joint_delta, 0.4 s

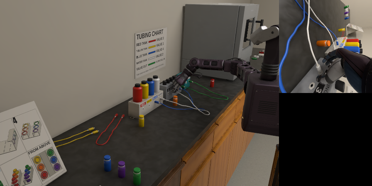R joints 88 80 -91 75 120 -57 -106, 513 -468 76, 52 -27 -81, 22 96 -17, 39, tips 12 9 105, 20 61 105, 5 61 105, -8 34 56, -18 33 50. Torso joints 705. Base. Camera 209 1151 653, 30 -89 -35, -95 -33 1

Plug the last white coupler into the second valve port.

R480514499526508554484481t501512499i499494499m500494499r500500500l500500500 B500500500
